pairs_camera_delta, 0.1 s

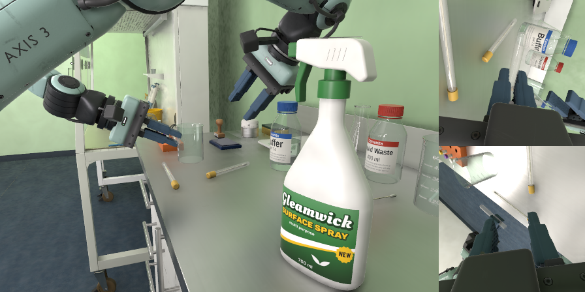R 48 -81 606, -48 62 61, 56 76 -33, 40. L -98 -18 664, 88 34 34, 40 -91 -12, 9. Camera 240, -1 -97 -25

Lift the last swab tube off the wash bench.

R: position x=+0 y=+0 z=+0 | L: position x=-3 y=-1 z=+2 rotation rx=+0.3 ry=-2.7 rz=-1.2 grip=-9
